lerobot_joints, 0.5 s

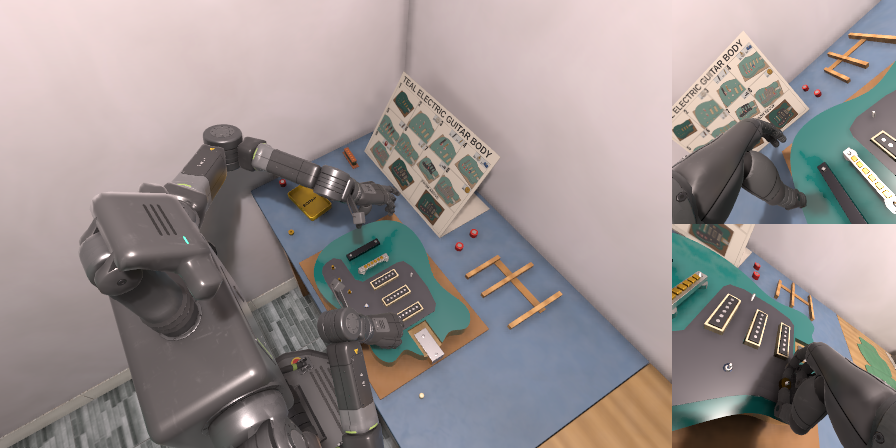R joints 17 18 -61 124 -13 -107 73, 317 -58 871, 0 0 -100, 96 -28 0, 3, tips 15 34 106, 19 59 108, 6 45 63, -10 43 56, -22 42 51. L joints 59 54 -73 117 39 -70 60, 464 202 957, 0 0 -100, -100 9 0, 79, tips 16 2 125, 21 -92 126, 4 -92 126, -16 -136 106, -28 -60 108. Torso joints 379. Base. Camera 126 -319 1890, 21 50 -84, 86 -51 -9
{"right_j1.pos": 16.7, "right_j2.pos": 18.3, "right_j3.pos": -60.6, "right_j4.pos": 124.0, "right_j5.pos": -13.2, "right_j6.pos": -107.2, "right_j7.pos": 72.9, "right_grip.pos": 3, "right_thumb_x.pos": 15.2, "right_thumb_y.pos": 33.7, "right_thumb_z.pos": 105.9, "right_index_x.pos": 18.9, "right_index_y.pos": 59.1, "right_index_z.pos": 107.6, "right_middle_x.pos": 6.4, "right_middle_y.pos": 44.6, "right_middle_z.pos": 63.0, "right_ring_x.pos": -9.8, "right_ring_y.pos": 43.1, "right_ring_z.pos": 56.0, "right_little_x.pos": -21.7, "right_little_y.pos": 41.9, "right_little_z.pos": 50.6, "left_j1.pos": 59.0, "left_j2.pos": 53.9, "left_j3.pos": -72.6, "left_j4.pos": 116.5, "left_j5.pos": 39.1, "left_j6.pos": -70.1, "left_j7.pos": 59.9, "left_grip.pos": 82, "left_thumb_x.pos": 15.6, "left_thumb_y.pos": 2.2, "left_thumb_z.pos": 124.9, "left_index_x.pos": 21.0, "left_index_y.pos": -91.6, "left_index_z.pos": 125.8, "left_middle_x.pos": 3.9, "left_middle_y.pos": -92.0, "left_middle_z.pos": 125.6, "left_ring_x.pos": -16.2, "left_ring_y.pos": -136.2, "left_ring_z.pos": 105.9, "left_little_x.pos": -28.2, "left_little_y.pos": -59.9, "left_little_z.pos": 108.5, "t1.pos": 378.9, "forward.pos": 0.0, "left.pos": 0.0, "turn_left.pos": 0.0}

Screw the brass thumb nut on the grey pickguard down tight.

{"right_j1.pos": 16.6, "right_j2.pos": 18.2, "right_j3.pos": -60.6, "right_j4.pos": 123.9, "right_j5.pos": -13.3, "right_j6.pos": -107.4, "right_j7.pos": 73.1, "right_grip.pos": 5, "right_thumb_x.pos": 15.5, "right_thumb_y.pos": 32.0, "right_thumb_z.pos": 106.2, "right_index_x.pos": 18.8, "right_index_y.pos": 60.3, "right_index_z.pos": 107.8, "right_middle_x.pos": 6.4, "right_middle_y.pos": 44.1, "right_middle_z.pos": 63.6, "right_ring_x.pos": -9.9, "right_ring_y.pos": 43.3, "right_ring_z.pos": 55.9, "right_little_x.pos": -21.2, "right_little_y.pos": 41.5, "right_little_z.pos": 50.9, "left_j1.pos": 59.1, "left_j2.pos": 53.8, "left_j3.pos": -72.6, "left_j4.pos": 116.5, "left_j5.pos": 39.1, "left_j6.pos": -70.2, "left_j7.pos": 60.0, "left_grip.pos": 82, "left_thumb_x.pos": 15.9, "left_thumb_y.pos": 2.0, "left_thumb_z.pos": 125.2, "left_index_x.pos": 21.0, "left_index_y.pos": -91.6, "left_index_z.pos": 125.8, "left_middle_x.pos": 3.9, "left_middle_y.pos": -91.6, "left_middle_z.pos": 125.6, "left_ring_x.pos": -16.1, "left_ring_y.pos": -136.2, "left_ring_z.pos": 106.0, "left_little_x.pos": -27.9, "left_little_y.pos": -60.8, "left_little_z.pos": 108.3, "t1.pos": 378.9, "forward.pos": 0.1, "left.pos": 0.0, "turn_left.pos": 0.0}
